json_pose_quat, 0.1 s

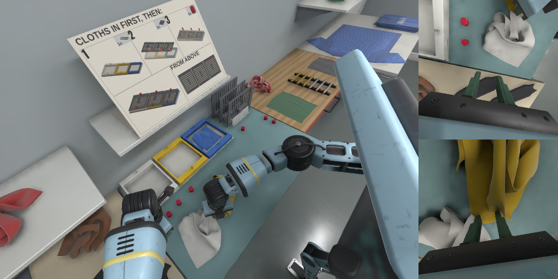R 489 150 14, 0 0 -100, -55 -84 0, 31. L 555 341 163, -1 0 -100, -100 -1 1, 34. Base. Camera 279 320 821, 50 -42 -76, -72 -69 -9
{"right": {"position": [0.489, 0.150, 0.014], "rotation": [0.000, -0.959, 0.285, 0.001], "gripper": 0.031}, "left": {"position": [0.555, 0.341, 0.163], "rotation": [0.003, 0.710, -0.705, -0.005], "gripper": 0.034}, "base": [0.000, 0.000, 0.000]}

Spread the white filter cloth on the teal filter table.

{"right": {"position": [0.489, 0.150, 0.012], "gripper": 0.025}, "left": {"position": [0.555, 0.342, 0.163]}}
